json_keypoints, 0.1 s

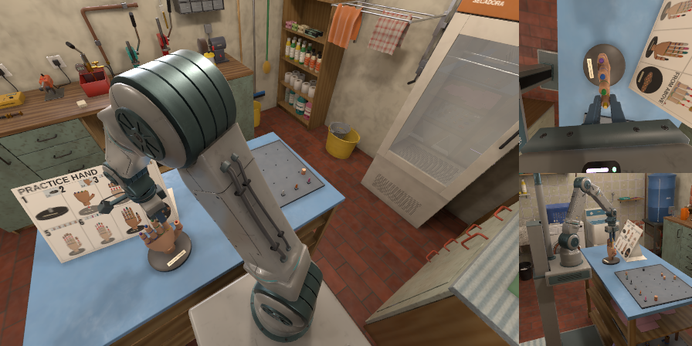R 440 207 206, 1 -1 -100, 96 27 0, 16. Base. Camera -8 110 776, 58 -35 -74, -51 -86 0
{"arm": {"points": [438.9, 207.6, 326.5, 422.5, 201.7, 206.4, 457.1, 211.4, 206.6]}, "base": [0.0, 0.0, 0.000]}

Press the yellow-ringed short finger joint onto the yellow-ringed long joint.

{"arm": {"points": [439.2, 207.5, 317.3, 430.2, 203.8, 197.3, 450.0, 209.3, 197.4]}, "base": [0.0, 0.1, 0.000]}
